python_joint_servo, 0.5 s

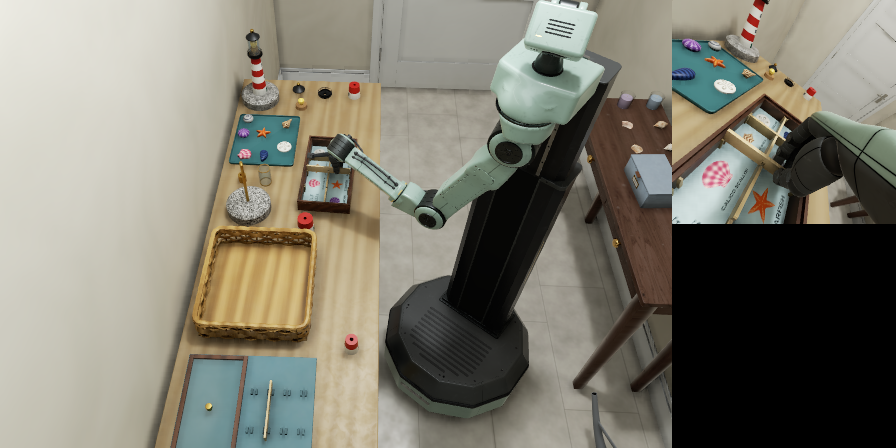R joints 79 19 96 -34 -94 57, 84 -579 56, -1 -4 -100, -81 -58 3, 0, tips 19 46 149, 31 65 149, 8 65 150, -13 52 68. Torso joints 633. Base. Camera 1151 342 1522, -47 -41 -79, -65 76 0
arm.servo_j([1.375, 0.327, 1.671, -0.601, -1.641, 0.994])
arm.gripper.move(0.000)
arm.move_thumb(0.019, 0.046, 0.149)
arm.move_index(0.031, 0.065, 0.149)
arm.move_middle(0.008, 0.065, 0.150)
arm.move_ring(-0.013, 0.052, 0.068)
torso.move(0.633)
base.move(0.000, 0.000, 0.000)

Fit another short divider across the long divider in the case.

arm.servo_j([1.373, 0.319, 1.620, -0.602, -1.601, 1.023])
arm.move_thumb(0.020, 0.057, 0.145)
arm.move_index(0.030, 0.060, 0.148)
arm.move_middle(0.007, 0.059, 0.147)
